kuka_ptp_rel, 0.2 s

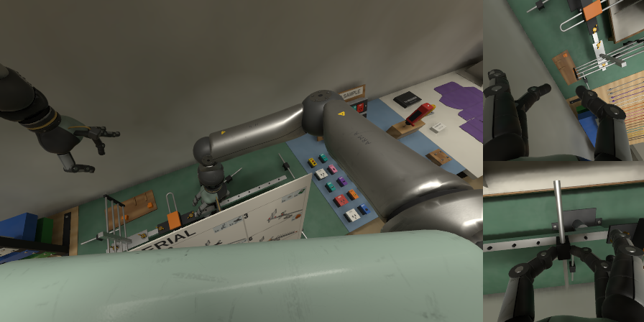R joints 76 -1 -109 95 -68 -14 76, 361 83 158, -3 6 -100, -33 94 6, 15, tips 0 -17 144, 23 78 145, 0 16 146, -23 80 145. L joints 139 70 -135 121 -84 14 125, 421 397 411, 0 -1 -100, -98 17 0, 39, tips 0 29 145, 23 -93 137, 0 -28 146, -23 -103 129. Torso joints 935. Base. Camera 123 0 847, 52 -4 -85, -7 -100 0

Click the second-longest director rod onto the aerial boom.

R: PTP_REL {A1 -0.17, A2 -0.29, A3 -0.08, A4 -0.32, A5 0.03, A6 -0.08, A7 0.00}
R: GRIP(0.1)
L: PTP_REL {A1 0.07, A2 0.21, A3 -0.06, A4 -0.04, A5 -0.08, A6 -0.06, A7 -0.21}
